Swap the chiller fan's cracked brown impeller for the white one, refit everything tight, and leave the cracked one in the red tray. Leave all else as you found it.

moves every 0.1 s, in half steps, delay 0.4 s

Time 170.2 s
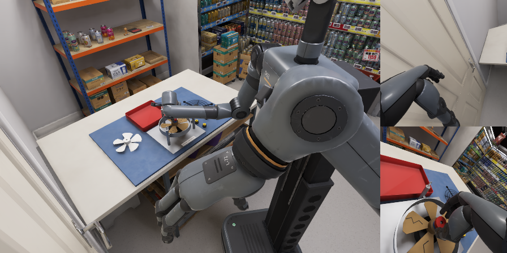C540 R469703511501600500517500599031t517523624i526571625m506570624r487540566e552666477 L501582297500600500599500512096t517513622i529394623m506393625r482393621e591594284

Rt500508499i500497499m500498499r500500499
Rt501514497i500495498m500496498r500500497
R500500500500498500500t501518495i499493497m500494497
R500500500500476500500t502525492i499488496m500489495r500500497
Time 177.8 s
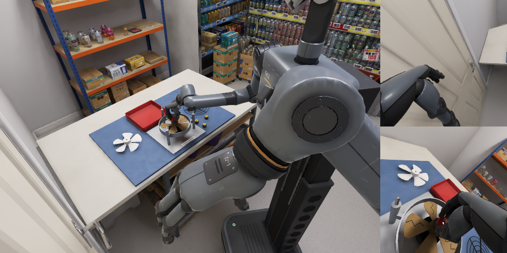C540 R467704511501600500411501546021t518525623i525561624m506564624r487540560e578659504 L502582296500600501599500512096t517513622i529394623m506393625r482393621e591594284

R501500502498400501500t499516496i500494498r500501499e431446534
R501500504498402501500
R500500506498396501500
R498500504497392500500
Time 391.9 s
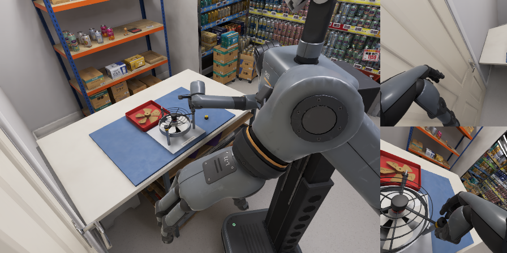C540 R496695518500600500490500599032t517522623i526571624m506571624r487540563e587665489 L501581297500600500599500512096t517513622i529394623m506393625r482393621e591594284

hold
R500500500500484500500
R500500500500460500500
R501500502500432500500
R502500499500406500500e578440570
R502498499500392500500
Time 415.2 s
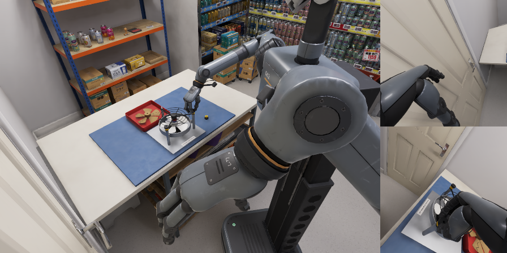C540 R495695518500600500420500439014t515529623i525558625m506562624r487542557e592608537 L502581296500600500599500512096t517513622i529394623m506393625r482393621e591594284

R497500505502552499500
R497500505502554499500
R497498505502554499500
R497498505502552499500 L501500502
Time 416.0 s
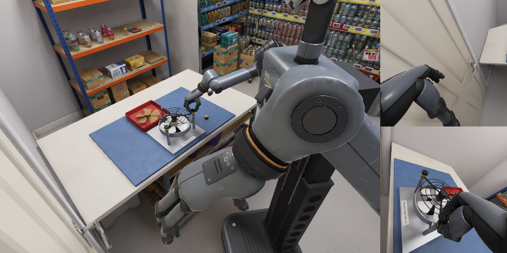C540 R495695518500600499401500513014t514529623i524558625m506562624r486543557e607630523 L501581296500600500599500512096t517513622i529394623m506393625r482393621e591594284

R500500503500494500500
Rt516546474
hold
hold
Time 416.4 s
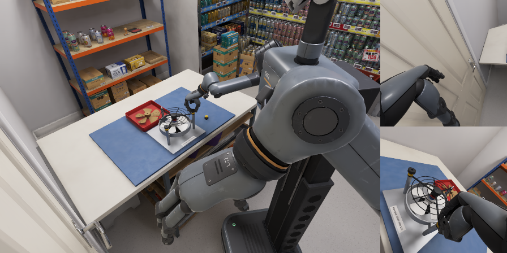C540 R495695518499600499407499536014t511529623i524557624m506562624r486543557e608639516 L501582296500600500599500512096t517513622i529394623m506393625r482393621e591594284

hold
R500500500500500500500
hold
hold
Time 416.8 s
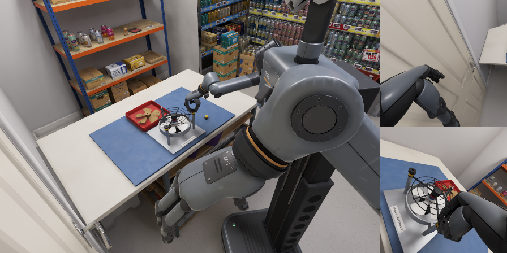C540 R495695518498600499406499533014t513529623i524557625m506562624r486543557e608638516 L501581297500600500599500512096t517513622i529394623m506393625r482393621e591594284

hold
R500500500500500500500t515546473
hold
hold
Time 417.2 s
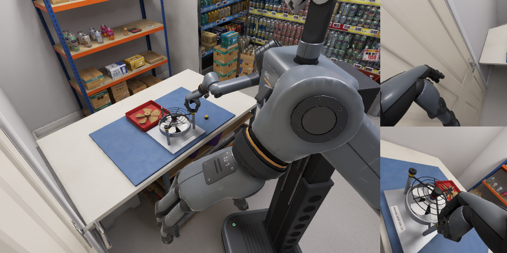C540 R495695518498600499405499532014t514529623i524557625m506562624r486543557e608638516 L501581297500600500599500512096t517513622i529394623m506393625r482393621e591594284

hold
Rt508539481i498480491m500480490
Rt503516495i499492497m500492497
Rt499500500i500501500m500501500
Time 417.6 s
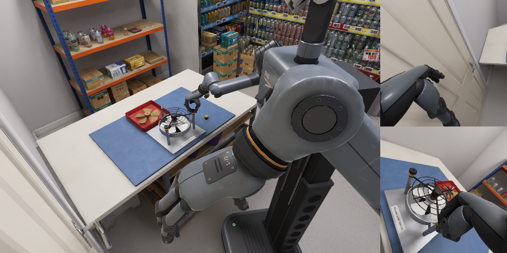C540 R495695518498600499405498532014t517529623i524557625m506562624r486543557e608638516 L501581297500600500599500512096t517513622i529394623m506393625r482393621e591594284

Rt500499500m500501500
Rt500499500i500501500m500502500
Rt501499500i500502500m500502500
Rt500496500i501506500m500504500r500500501
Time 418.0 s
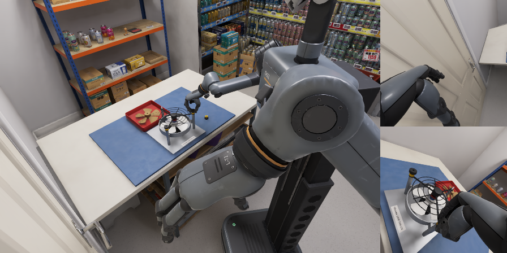C540 R495695518498600499405498532015t519528623i524558625m506562624r486543557e608638516 L501581297500600500599500512096t517513622i529394623m506393625r482393621e591594284

Rt500494500i501513499m500508500r500499505
Rt499497500i501509500m500506500
Rm500502500r500499505
Rt499501500r500499505
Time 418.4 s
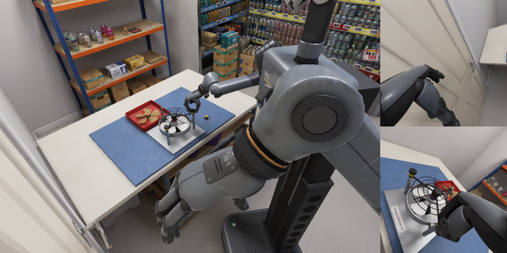C540 R495695518498600499405499532021t518526623i525561625m506565625r486543557e608638516 L501581297500600500599500512096t517513622i529394623m506393625r482393621e591594284

Rr500499504
Rr500499503
Rt500501500
hold
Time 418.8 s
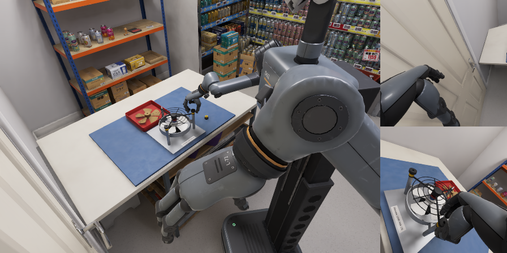C540 R495695518498600499405499532033t517522623i526571625m506571625r487542563e608638516 L501581297500600500599500512096t517513622i529394623m506393625r482393621e591594284

R500498500
R500490500
R501482502502502499500t500501500i500496500m500498500
R505476506502506496500t500504500i500495500m500495500
R510474515502508496500
R529482536502512496500t500501500i500497500m500499500
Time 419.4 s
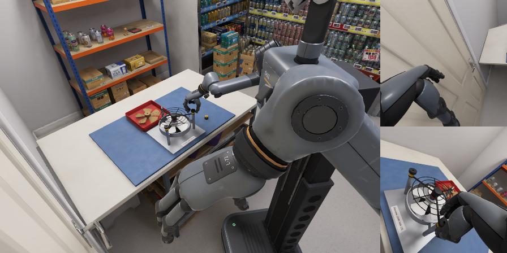C540 R495695518498600499405499532031t517523623i526571625m506571625r487540566e608638516 L501581297500600500599500512096t517513622i529394623m506393625r482393621e591594284

R547494557502518499500t501510498i499494498m500495498r500500499
R560504575500524500500t500499500i500499500m500499500r500500501
R568512584500528500500t500506499i500497499m500496499r500500499
R563538578500530500500t499497501i500503501m500502501r500500501
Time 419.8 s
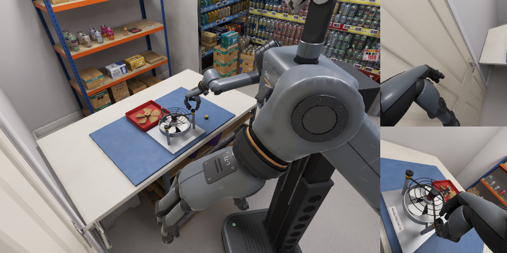C540 R496690520500600500407500536024t517526623i525566625m506567625r487540566e609637517 L501581297500600500599500512096t517513622i529394623m506393625r482393621e591594284

R548566564500532500500
R528582542500530500500
R511586519503524500500i500501500e487548461
R501576504503516500500e482544468
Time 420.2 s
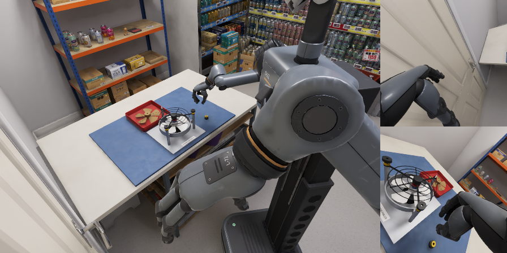C540 R509690534501600500414500551017t517530623i525563624m506564624r487540566e619633512 L501581297500600500599500512096t517513622i529394623m506393625r482393621e591594284

R498558501500512500500
R500540500500510500500
R500524500
R500510500
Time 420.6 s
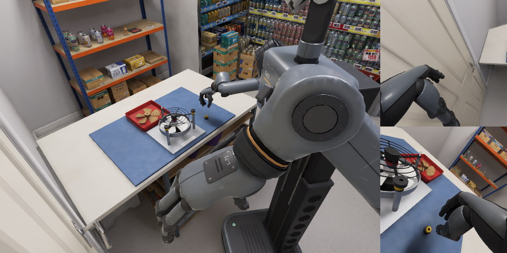C540 R517706544501600500427500568021t517528623i525565625m506566625r487540567e619641503 L501581297500600500599500512096t517513622i529394623m506393625r482393621e591594284

R499502498
hold
hold
hold
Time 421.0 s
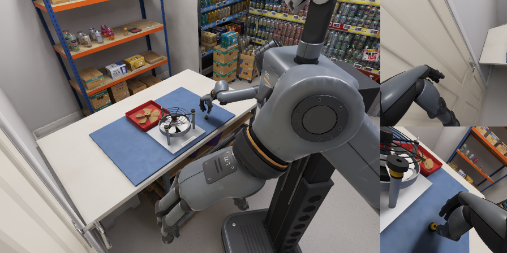C540 R517716544501600500432500573021t517528623i525565625m506566625r487540567e616647498 L501581297500600500599500512096t517513622i529394623m506393625r482393621e591594284

R502510499
R503522497
R502534496500502500500
R500540497t500503500i500497500m500497500
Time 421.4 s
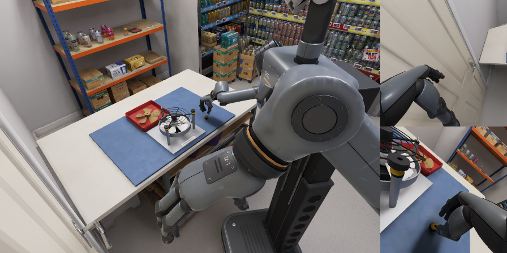C540 R517717544501600500431500573021t517528623i525566625m506566625r487540567e616647498 L501581297500600500599500512096t517513622i529394623m506393625r482393621e591594284

R500532500t500505500i499494500m500495500
R500518500t500505500m500495500
R500506500t500504500i499494500m500495500
Rt500504500i499494500m500495500
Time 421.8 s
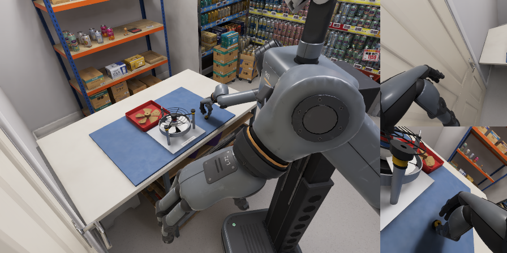C540 R517722543501600500432500573021t517528623i525565625m506566625r487540567e615649496 L501581297500600500599500512096t517513622i529394623m506393625r482393621e591594284

R501502502t500501499i500498499m500499499
Rt501506498i500498498m500498498r500500498
Rt501509497i500498498m500498498r500500497
Ri500497499
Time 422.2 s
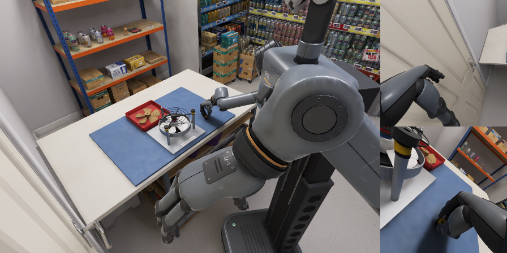C540 R517725543501600500432500573011t517532624i525559625m506560625r487540567e614651495 L501581297500600500599500512096t517513622i529394623m506393625r482393621e591594284

R500500500t501507498r500500497
R500498500i500496499m500497499r500500497
R502490499r500500497
R500478500500498500500
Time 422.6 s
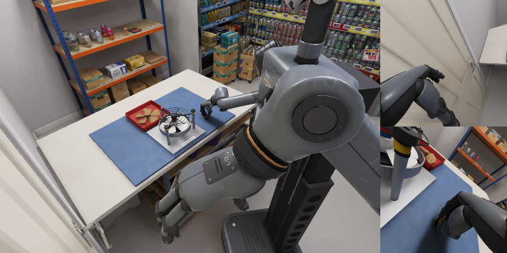C540 R517726543501600500432500573009t517533623i525559624m506560624r487540565e614651495 L501581297500600500599500512096t517513622i529394623m506393625r482393621e591594284

R500462500500494500500r500500497
R497448500500490500500
R493430498500480500500e520450547
R483412496500472500500r500501498e515434566
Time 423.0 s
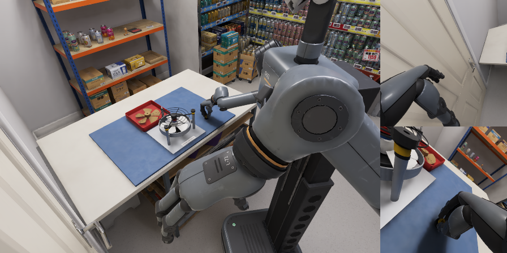C540 R518724543501600500432500573009t517534623i525559625m506560624r487540561e614650495 L501581297500600500599500512096t517513622i529394623m506393625r482393621e591594284

R464402492499464498500
R443402486499456498500
R419416483499446498500r500501499
R401436481499440498500
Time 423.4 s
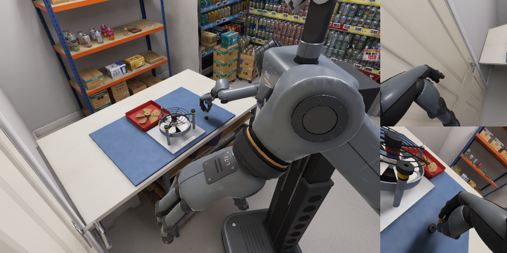C540 R516711543501600501424500565009t517534623i525559625m506560624r487540559e618644501 L501581296500600500599500512096t517513622i529394623m506393625r482393621e591594284

R388462481497434500500
R382482481498432501500
R381490482498440501500
R379494483498452501500
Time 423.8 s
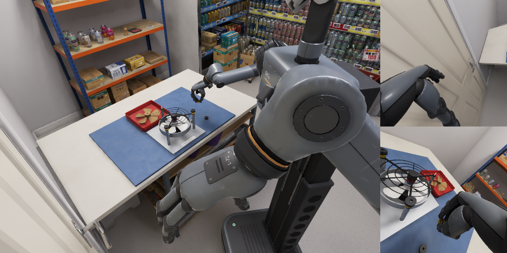C540 R501691540501600501406501534009t517534623i525559625m506560624r487542557e613628520 L502581297499600500599500512096t517513622i529394623m506393625r482393621e591594284

R383498485501460502500
R390498487501462502500
R406496489500464503500
R427498489498470501500
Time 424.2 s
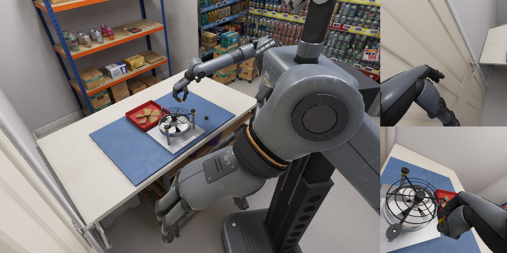C540 R475687536501600500401501487009t517534623i525559625m506560624r487542557e587615536 L501581297499600500599500512096t517513622i529394623m506393625r482393621e591594284

R454506493498480501500
R475512495501490502500
R492510497501496502500
hold
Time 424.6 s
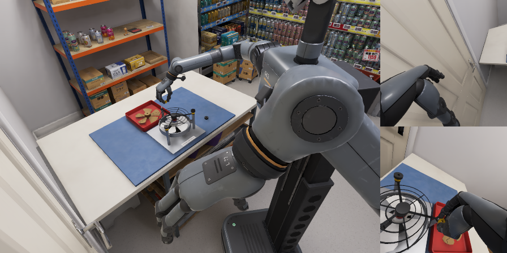C540 R453687534501600500408501461009t517534623i525559625m506560624r487542557e562618536 L501581296500600500599500512096t517513622i529394623m506393625r482393621e591594284

hold
hold
hold
R500504500
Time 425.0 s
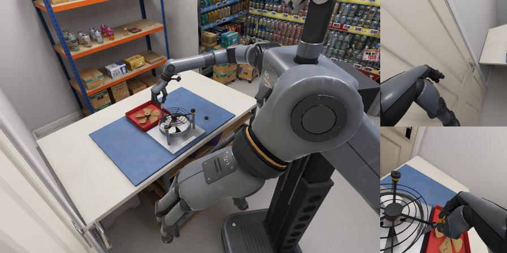C540 R448689533501600500411501454009t517534623i525559625m506560624r487542557e554622533 L501581297500600500599500512096t517513622i529394623m506393625r482393621e591594284

R500508500
R500510500
R500510497
R500510497
R500510500
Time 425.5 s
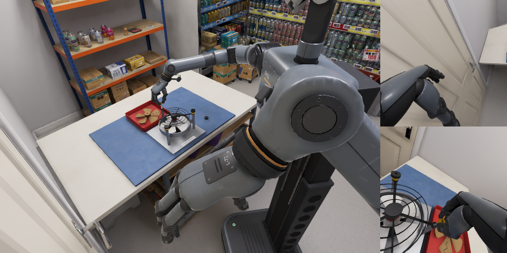C540 R448690533501600500411501454009t517534623i525559625m506560624r487542557e554622533 L501581297500600500599500512096t517513622i529394623m506393625r482393621e591594284

R500512500
R500512500
R500512500t500506499r500501500
R500512500
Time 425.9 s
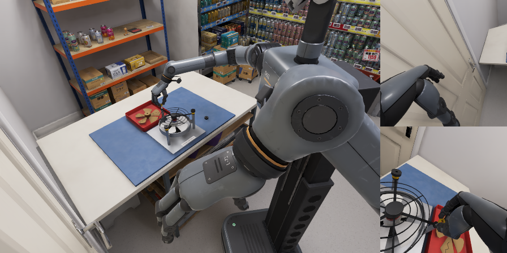C540 R448692532501600500411501454009t517534623i525559625m506560624r487542557e553624532 L501581297500600500599500512096t517513622i529394623m506393625r482393621e591594284

R500512500
R500510500
R500512500
R500512500
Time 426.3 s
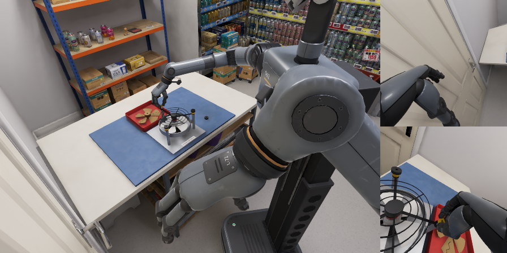C540 R448694532501600500411501454009t517534623i525559625m506560624r486542557e553625532 L501581296500600500599500512096t517513622i529394623m506393625r482393621e591594284

R500512500
R500512500
R500500500
hold
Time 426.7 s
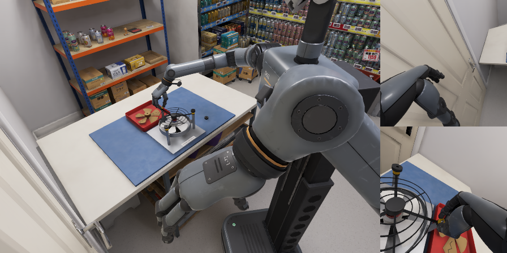C540 R448697532501600500411501454009t517533624i525559624m506559624r486543557e553626531 L501581297500600500599500512096t517513622i529394623m506393625r482393621e591594284

hold
hold
hold
hold
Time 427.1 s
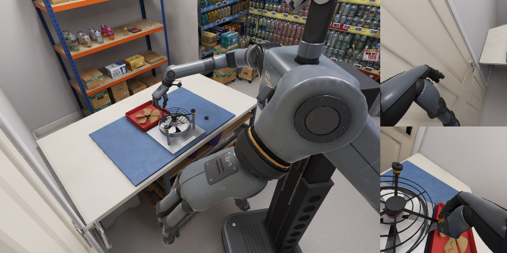C540 R448698532500600500411501454009t516533624i525558624m506559624r486543557e552627531 L502581296499600500599500512096t517513622i529394623m506393625r482393621e591594284

hold
R500504503
R500506503
R500508500
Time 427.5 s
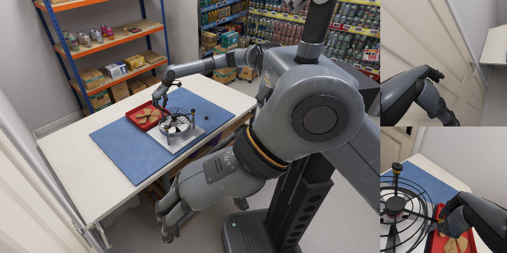C540 R448698532501600500411501454009t516533624i525558624m506559624r486543557e552627531 L501581297500600500599500512096t517513622i529394623m506393625r482393621e591594284

R500510500
hold
R498500501t501508498m500499500
hold
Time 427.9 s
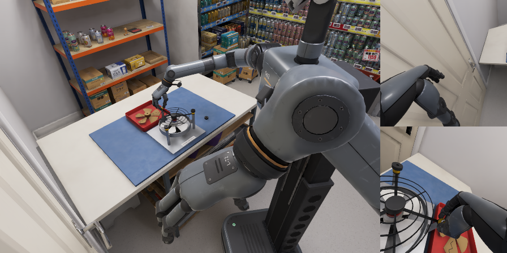C540 R448698532501600500411501454009t516533624i525558624m506559624r486543557e552627531 L502581296500600500599500512096t517513622i529394623m506393625r482393621e591594284

hold
hold
hold
hold
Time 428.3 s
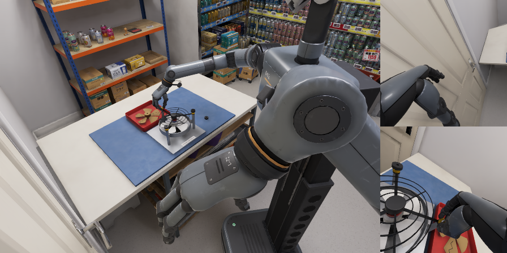C540 R448698532501600500411501454009t516533624i525558624m506559624r486543557e552627531 L502581296499600500599500512096t517513622i529394623m506393625r482393621e591594284

R500502500500498500500t500504499i500498500m500499500
R500502500500496500500t499500500i500499500m500499500
Rt500499500i500501500m500501500
Rt500498500i500502500m500502500
Rt500498500i500503500m500503500
Rt500497500i500503500m500503500
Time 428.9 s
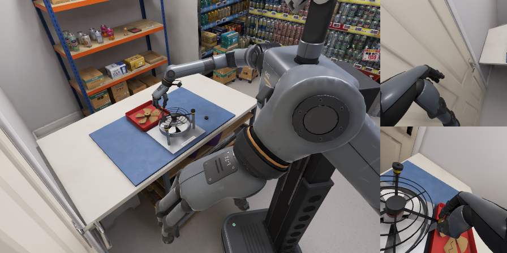C540 R448698532501600500412501453010t516533624i525559625m506560624r486543557e552627531 L502581296500600500599500512096t517513622i529394623m506393625r482393621e591594284

Rt500497500i500504500m500504500r500500501
Rr500499505
Rr500497507
R500492500i500501500r500498507
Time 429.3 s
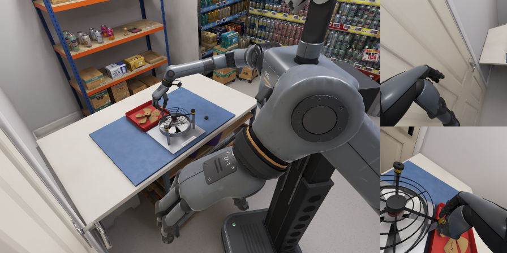C540 R448698532501600500412501453014t516531624i525561625m506562624r486543557e552627530 L501581297500600500599500512096t517513622i529394623m506393625r482393621e591594284

R500480500i500501500r500499505
R504466502500502500500t501500500
R510456502500508500500
R532458506500522500500t500495500i500505500m500505500r500500501
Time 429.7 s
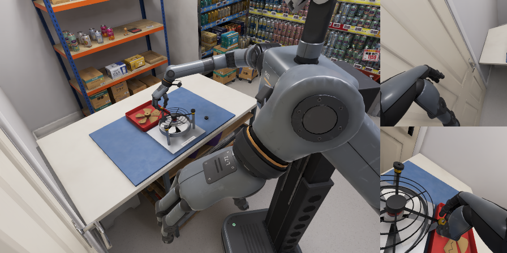C540 R448698532501600500412501453020t516528624i525565625m506565624r487541562e552627530 L501581297500600500599500512096t517513622i529394623m506393625r482393621e591594284

R562466510499536498500t500495500
R591482510499540498500e603468524
R610494513500542500500e623490510
R619502518500544500500e631502495
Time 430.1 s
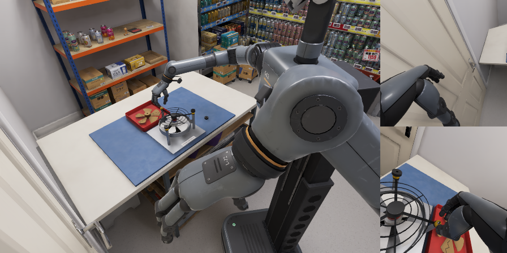C540 R449690533500600500410500457021t517528624i525566625m506566625r487541566e555623533 L501581297500600500599500512096t517513622i529394623m506393625r482393621e591594284

R623502520499544498500e633510479
R625508521499554498500e636530458
R625516524502568499500e632552435
R615532525502570499500
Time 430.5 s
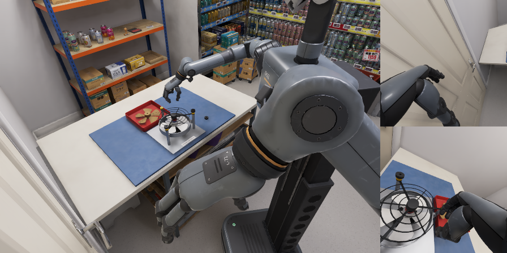C540 R470686535500600501401500486030t517524624i526570625m506570625r487541567e576617537 L501581297500600500599500512096t517513622i529394623m506393625r482393621e591594284

R608554523500564500500
R587578517500554500500
R564596513502546499500
R539598508502536499500
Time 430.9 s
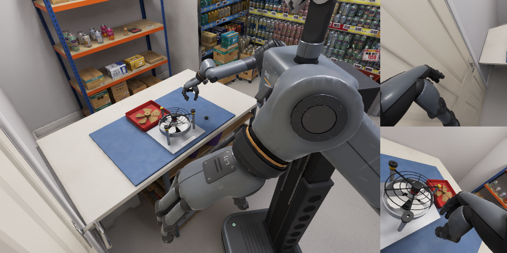C540 R497688540500600500404500530030t517523624i526570625m506570625r487541567e605622528 L501581297500600500599500512096t517513622i529394623m506393625r482393621e591594284

R521588506499526498500
R508568503499520498500
R503548500502514499500
R502528499
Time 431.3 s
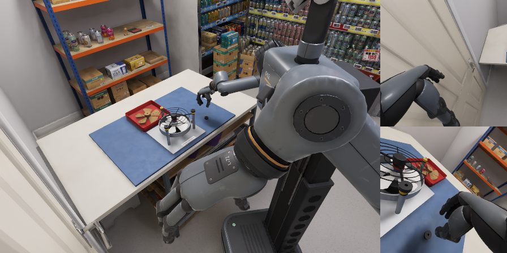C540 R515705543500600501423500563030t517523624i526570625m506570625r487541567e619637508 L502581297500600500599500512096t517513622i529394623m506393625r482393621e591594284

R502510499500502500500
hold
R500500500
hold
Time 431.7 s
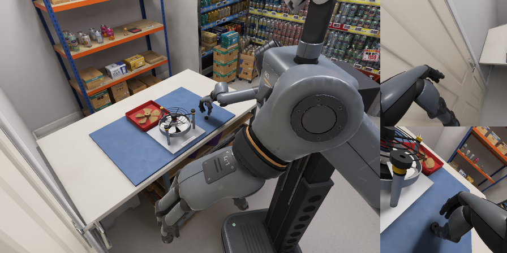C540 R517718543501600500431500573030t517523624i526570625m506570625r487541567e616647499 L501581297500600500599500512096t517513622i529394623m506393625r482393621e591594284

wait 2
R501510502
R501522502
R501534502
R500538503t500504500i500496500m500497500
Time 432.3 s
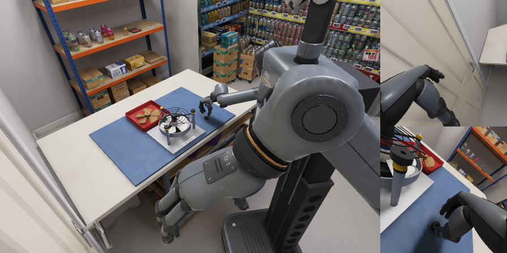C540 R517719543501600500432501573030t517523624i526570625m506570625r487541567e615648498 L501581297500600500599500512096t517513622i529394623m506393625r482393621e591594284

R500530503t500507500i499494500m500495500
R500520500i499494500m500495500
Rt500505500i499494500m500495500
R500502500t500499500m500495500
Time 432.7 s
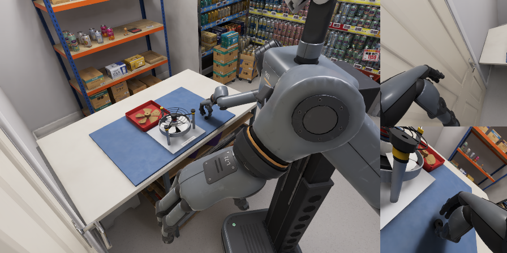C540 R517725543501600500432501573030t517524624i526570625m506570625r487541567e614649497 L501581297500600500599500512096t517513622i529394623m506393625r482393621e591594284

Rt500505499i500497499m500499499
Rt501511497i500496498m500498498r500500497
Rt502516495i500495498m500496498
Rt502514496r500500497
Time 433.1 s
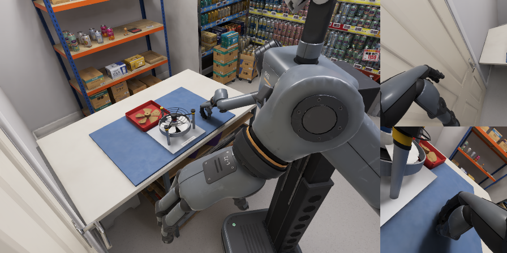C540 R517728543501600500432501573019t517529624i525564625m506565625r487541567e613651496 L501581297500600500599500512096t517513622i529394623m506393625r482393621e591594284

Ri499493498m500494498r500500497
R502498499m500493498r500500497
R502490499r500500497
R500478500e509486511
